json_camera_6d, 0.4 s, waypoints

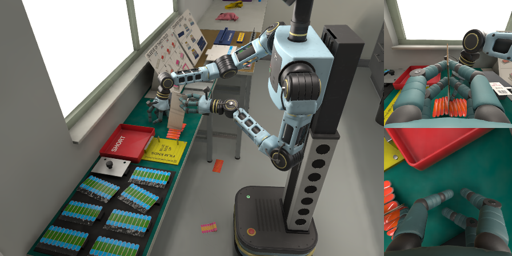R -174 -30 1477, -23 86 45, -72 -46 52, 12, tips 18 2 126, 19 30 131, -19 -4 121, -19 -83 122. L -42 -115 1310, -95 -15 28, 31 -58 75, 0, tips 19 6 130, 19 -5 130, -19 -3 130, -19 8 130. Base. Camera 1675, -3 -80 -60
{"right": {"position": [-0.174, -0.030, 1.477], "rotation": [-0.653, 0.200, -0.731, -0.720, -0.462, 0.518], "gripper": 0.012, "thumb": [0.018, 0.002, 0.126], "index": [0.019, 0.030, 0.131], "middle": [-0.019, -0.004, 0.121], "ring": [-0.019, -0.083, 0.122]}, "left": {"position": [-0.042, -0.115, 1.310], "rotation": [-0.054, -0.798, -0.600, 0.309, -0.585, 0.750], "gripper": 0.000, "thumb": [0.019, 0.006, 0.130], "index": [0.019, -0.005, 0.130], "middle": [-0.019, -0.003, 0.130], "ring": [-0.019, 0.008, 0.130]}, "base": [0.000, 0.000, 0.000]}

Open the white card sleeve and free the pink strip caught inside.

{"right": {"position": [-0.173, -0.029, 1.477], "rotation": [-0.646, 0.202, -0.736, -0.716, -0.495, 0.493], "gripper": 0.011, "thumb": [0.018, 0.002, 0.126], "index": [0.019, 0.030, 0.131], "middle": [-0.019, -0.005, 0.121], "ring": [-0.019, -0.074, 0.128]}, "left": {"position": [-0.043, -0.115, 1.309], "rotation": [-0.045, -0.797, -0.603, 0.309, -0.585, 0.750], "gripper": 0.000, "thumb": [0.019, -0.020, 0.112], "index": [0.019, 0.034, 0.094], "middle": [-0.019, 0.032, 0.100], "ring": [-0.019, -0.032, 0.096]}, "base": [0.000, 0.000, 0.000]}
